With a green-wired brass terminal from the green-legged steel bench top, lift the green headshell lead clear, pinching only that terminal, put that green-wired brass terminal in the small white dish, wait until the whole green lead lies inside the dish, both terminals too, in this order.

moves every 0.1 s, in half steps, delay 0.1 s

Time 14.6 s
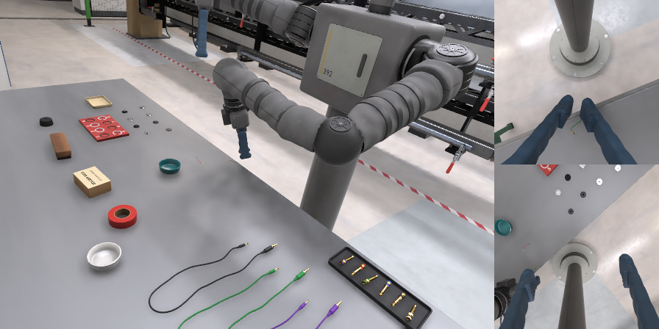C531 R471562508500600500484500599124e475522588 L515624465525596513499513401012e555567395

L490496479520648528500e490436484
L490498482520642526500e496444482
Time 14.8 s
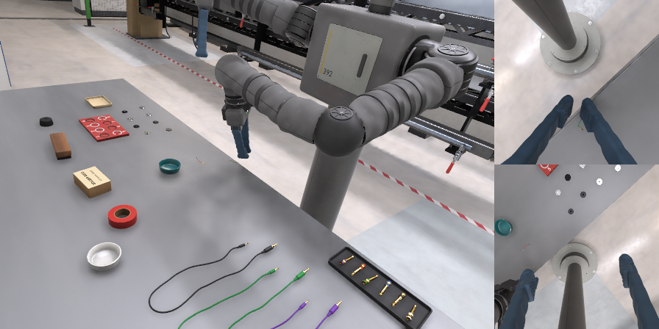C531 R471562508500600500484500599124e475522588 L514623463522597508460517410012e554562394

L489500483518630524500e500452483
L490502487514608520500e501464484
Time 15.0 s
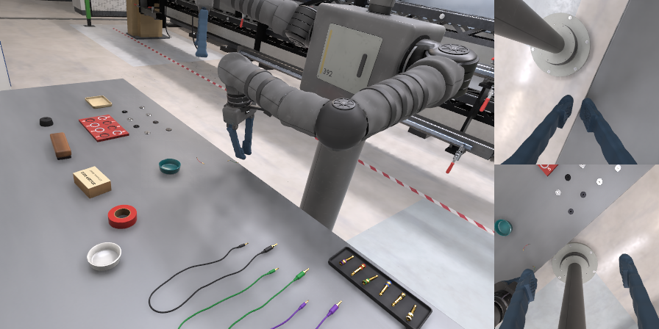C531 R471562508500600499484500599124e475522588 L513623462518598506430517431012e553558393

L492504491510584516500e504476487
L494502494507552510500
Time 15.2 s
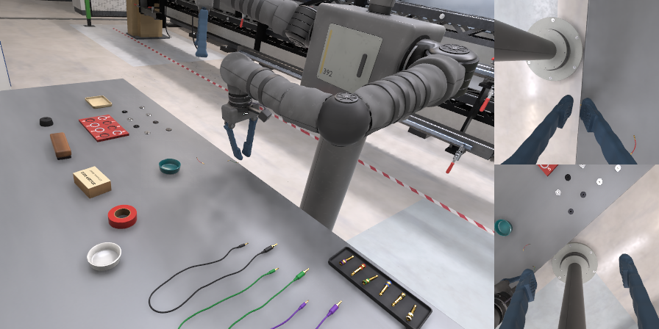C531 R471562508500600499484500599124e475522588 L512624461514599505414515451012e554555392

L497502497504528504500
L499500499
